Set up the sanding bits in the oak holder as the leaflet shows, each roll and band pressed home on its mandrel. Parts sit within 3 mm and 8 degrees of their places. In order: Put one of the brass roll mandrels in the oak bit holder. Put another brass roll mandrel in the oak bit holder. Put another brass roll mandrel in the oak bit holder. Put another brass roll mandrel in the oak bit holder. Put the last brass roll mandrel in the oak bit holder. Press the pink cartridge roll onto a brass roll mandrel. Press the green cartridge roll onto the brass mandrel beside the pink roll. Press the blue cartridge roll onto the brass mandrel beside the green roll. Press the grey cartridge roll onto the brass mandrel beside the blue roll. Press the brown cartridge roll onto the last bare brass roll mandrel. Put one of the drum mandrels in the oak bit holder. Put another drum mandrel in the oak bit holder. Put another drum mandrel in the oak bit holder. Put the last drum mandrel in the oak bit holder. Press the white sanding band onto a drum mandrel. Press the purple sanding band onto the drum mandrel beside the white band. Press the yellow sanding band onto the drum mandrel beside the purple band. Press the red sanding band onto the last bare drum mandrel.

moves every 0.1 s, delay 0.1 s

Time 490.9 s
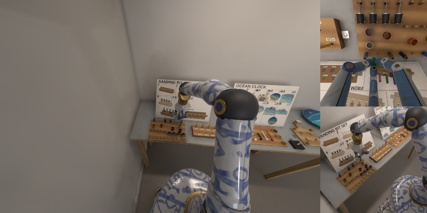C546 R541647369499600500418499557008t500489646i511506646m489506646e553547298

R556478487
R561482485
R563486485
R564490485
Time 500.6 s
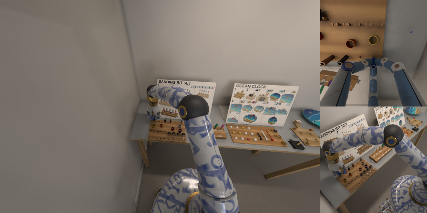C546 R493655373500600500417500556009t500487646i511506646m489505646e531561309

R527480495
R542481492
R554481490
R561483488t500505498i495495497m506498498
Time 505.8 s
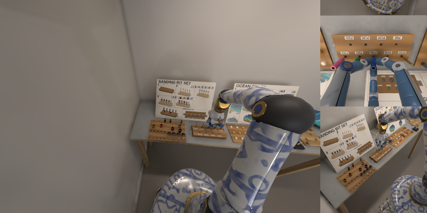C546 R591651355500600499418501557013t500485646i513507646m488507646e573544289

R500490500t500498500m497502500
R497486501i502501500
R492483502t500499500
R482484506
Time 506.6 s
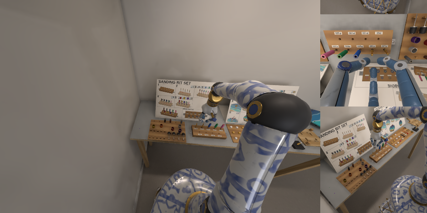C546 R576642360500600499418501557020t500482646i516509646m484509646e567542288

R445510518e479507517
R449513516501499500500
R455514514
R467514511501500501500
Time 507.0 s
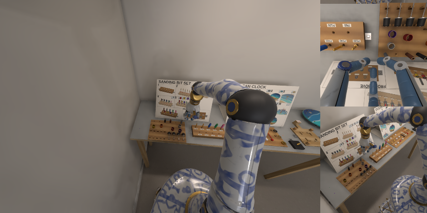C546 R554647367501600499417501556020t500482646i516509646m484509646e559545295

R477514507
R488512503
R495510501
hold
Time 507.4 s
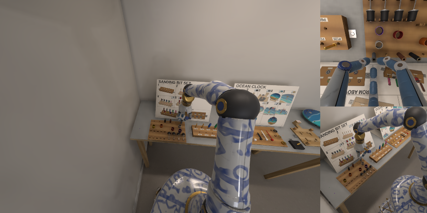C546 R545652370500600500418500557020t500482646i516509646m484509646e555548300

hold
hold
R500504500
R500509499501500500500
R500512499
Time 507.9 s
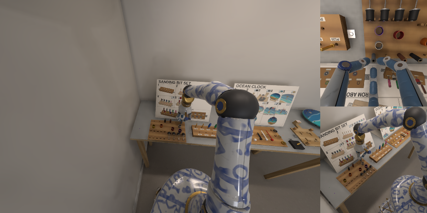C546 R545654370500600500418500557020t500482646i516509646m484509646e555549301

R500511499
R500509499
R500507499
hold
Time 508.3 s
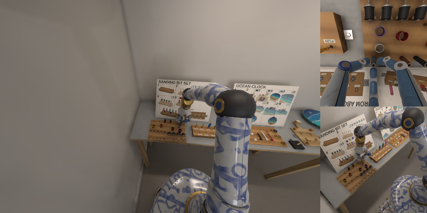C546 R545659369500600500418500557020t500482646i516509646m484509646e555550302

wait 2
Rt500502500i498499500m502499500
Rt500504500i496498500m504498500
hold
Rt500504500i496498500m504498500
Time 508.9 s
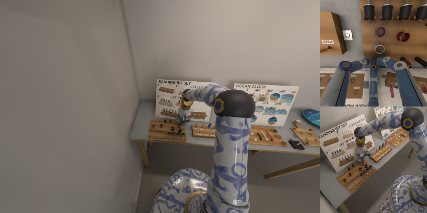C546 R545659369500600501418500557017t500484646i514508646m485508646e555551302

Rt500504500i496498500m504498500
Rt500504500i496498500m504498500
Rt500501499i497498498m503499498
Rt500504498i493496496m507496496
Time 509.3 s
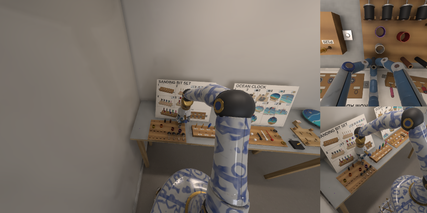C546 R545659369500600501418500557010t500488647i511507647m488507647e555551302

Rt500505497i492495495m508495495
hold
hold
R500495500
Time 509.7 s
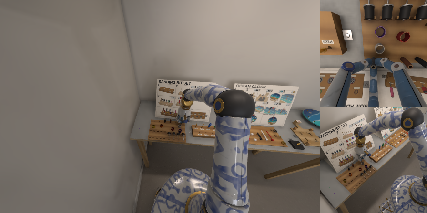C546 R545659369500600501418500557008t500488646i511505646m489506646e555551302

R501489500i492497496
R503481499
R506476498
R517473493
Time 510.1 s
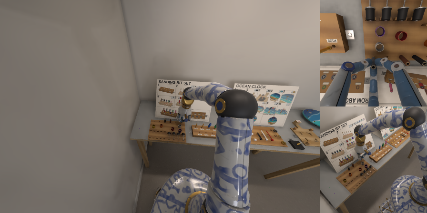C546 R546655369500600501418500557008t500488646i510506646m489506646e555549300

R530472488
R543473484
R550476481
R551482481
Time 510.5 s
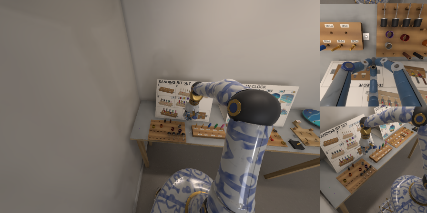C546 R557644365500600501418499557008t500488646i510506646m489506646e560543292

R546488482499500499500
R536495486
R525500491
R514505495
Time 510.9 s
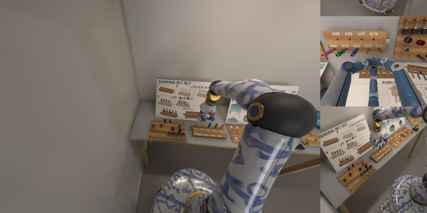C546 R576638357500600501418500557008t500488646i510506646m489506646e565539285

R506507498
R501505500
R500502500
hold
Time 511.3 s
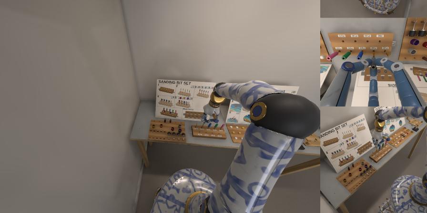C546 R580640356500600500418500557008t500488646i510506646m489506646e567540285

hold
hold
R499502499t500505497i493496496m506495496
R499504499499501500500
R500505499
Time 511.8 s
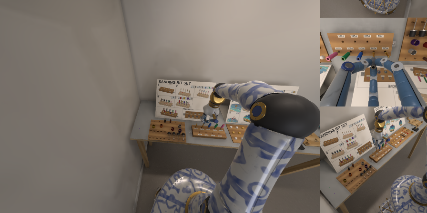C546 R580641356500600500418500557008t500488646i510506646m489506646e566540285

R500506500
R500506499
R500506500
R500506500
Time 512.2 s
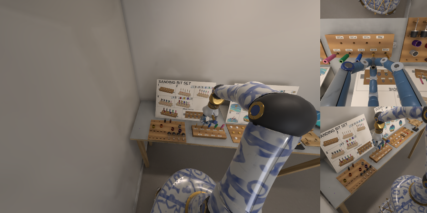C546 R580644356500600499418501557008t500487646i510505646m489505646e567541286

R500506500
R500505500
R500505500
R500506500
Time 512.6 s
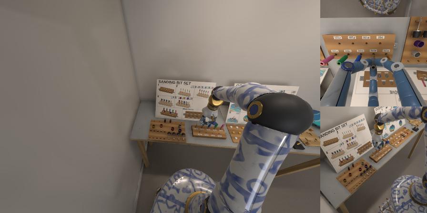C546 R580646356500600499418501557008t500487646i510505646m489505646e567541287

R500506500
R500506500
R500506500
R500506500
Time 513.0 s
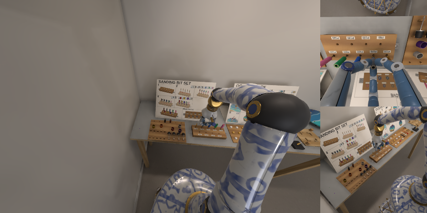C546 R580649356500600499418501557008t500487646i510505646m489505646e568542288

R500505500
R500505500
R500504500
R500503500m506497498
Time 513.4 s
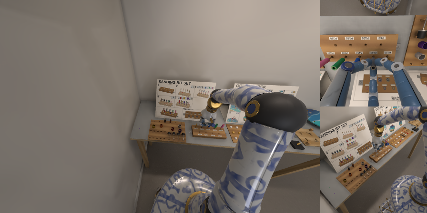C546 R580651356500600499418501557008t500488645i510505646m489505645e568543290

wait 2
Rt500504499i496498498m504497498
R500501500t500501500i499500500m501499500
R500500500t500499500i501500500m499500500
Rt500498500i501501500m499501500
R500499500t500498499i502501499m498501499
R500498500t500497500i502501500
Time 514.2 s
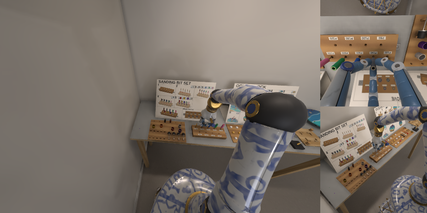C546 R580651356500600499418501557011t500486646i511506646m487506647e568543289

R500493500t500498500i502501500m498501500
R499489500t500498501i503502501m498502501
R495485501t500498501
R488484503i502502501
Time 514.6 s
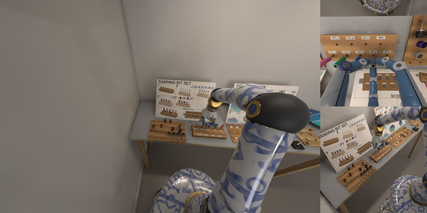C546 R579648356500600499418501557016t500484646i514507646m485507646e567542288

R476484507m499501500
R463486510500499500500t500499500i501501500m499501500
R449490514
R440495516
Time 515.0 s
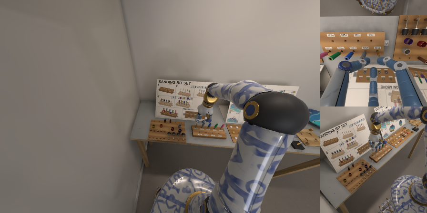C546 R567641359501600500418501557020t500482646i516509647m484509647e561541288

R437501518
R438507517
R441514516
R446518515
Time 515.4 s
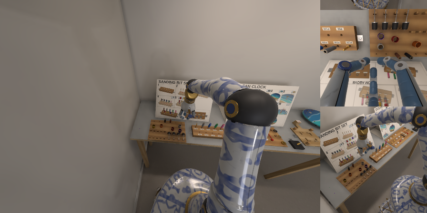C546 R544642366501600499418501557021t500481646i516509646m484509647e555543294

R458520512501500501500
R471519508
R485516504
R494512501
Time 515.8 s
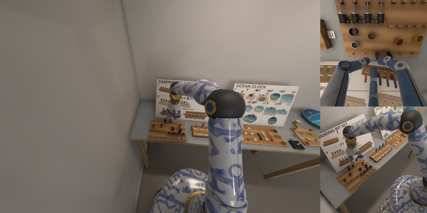C546 R526650371501600500418501557021t500481646i516509646m484509647e547550302

R499507500
hold
hold
hold
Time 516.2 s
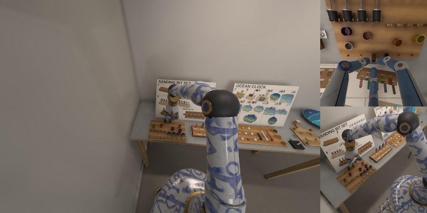C546 R524653371500600500418500557021t500481646i516509646m484509647e546551303

R500504500
R500509500500499501500
R500512500
R501512500500500500500
R500510500
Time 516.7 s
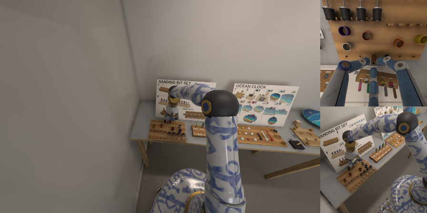C546 R524656371500600500417500556021t500481646i516509646m484509647e547552304

R500507500
hold
hold
hold
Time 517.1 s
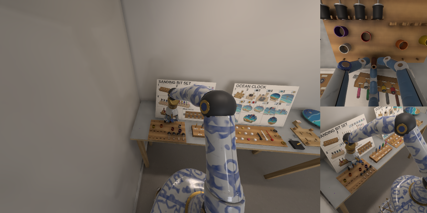C546 R524660371500600500417500556021t500481646i516509646m484509647e546554305

R500500500t500505500i496498500m505498500
hold
Rt500505500i496498500m505497500
Rt500505500i496497500m505497500
Rt500505500i496497500m505497500
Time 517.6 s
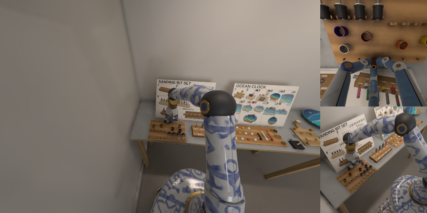C546 R524660371500600500417500556012t500486646i513508647m488507647e546554305

Rt500501499i498499498m503498498
Rt500504497i493496495m506496495
Rt500506496i491495494m508495494
Ri492496496
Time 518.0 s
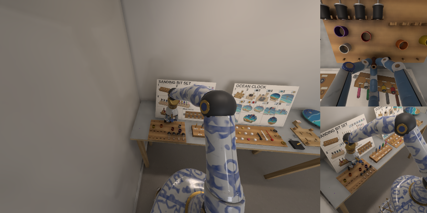C546 R524660371500600500417500556009t500487647i512507646m490506647e546554305

hold
Ri493495496m507497496
hold
hold
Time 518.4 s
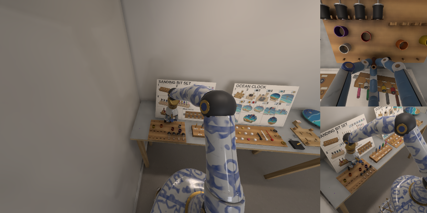C546 R524660371500600500417500556008t500488646i511507646m490505646e546554305

R500495500
R501489500
R502482499
R505477498
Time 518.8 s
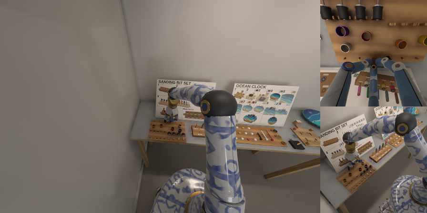C546 R525658371500600500417500556008t500488646i511506646m490506646e547553305

R514474495
R526473492
R540474487
R549477484
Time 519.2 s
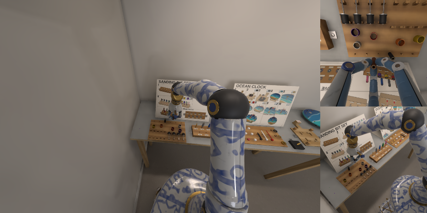C546 R530647369500600500417500556008t500488646i511506646m490506646e550547299

R555481483
R555485483
R551490484
R545494485
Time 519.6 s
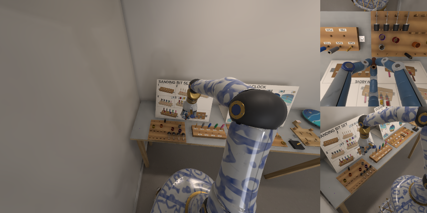C546 R552639362499600500417499556008t500488646i511506646m490506646e558541289

R535499489
R525504492
R514507496
R506508499500501499500
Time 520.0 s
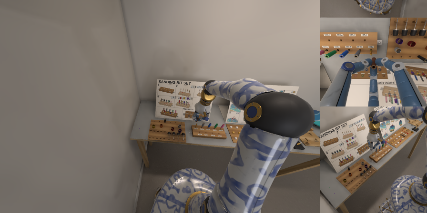C546 R567638357499600500417499557008t500488646i511506646m490506646e563539285

R501505500t500506497m506497497
hold
hold
hold
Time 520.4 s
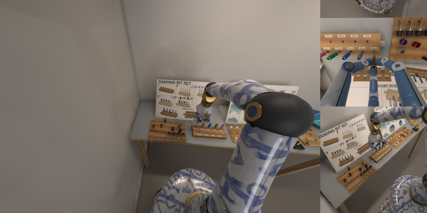C546 R569640357500600500418500557008t500488646i511506646m490506646e563539285

R499501500499499500500
R498503499497499499500
R498503499497500499500
R498503500
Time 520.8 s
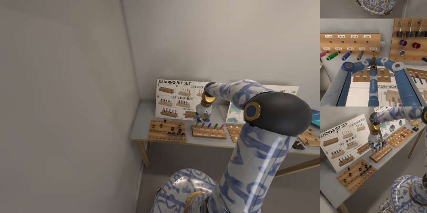C546 R569641357501600498417502556008t500488646i511506646m490506646e563540286

R500503500
R500504500
R500505500
R501506500
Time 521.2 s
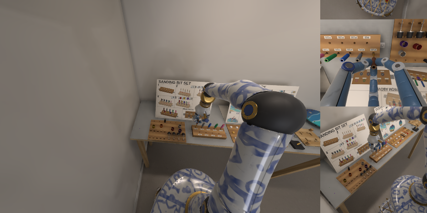C546 R568643357501600497418503557008t500488646i511506646m490506646e563540287

R501506500
R501505500
R501505500
R501506500
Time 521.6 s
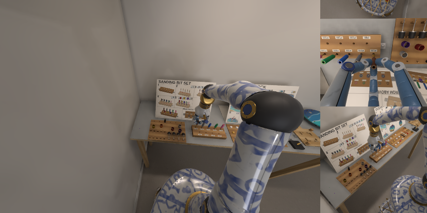C546 R569645357501600497418503557008t500488646i511506646m490506646e563541288

R500506501
R500505500
R500505500
R500506500
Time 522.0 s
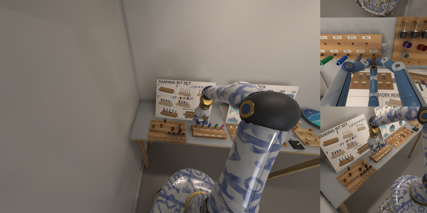C546 R569647357501600497418503557008t500488646i511506646m490506646e564542290

R500506500
R500506500
R500506500
R500505500
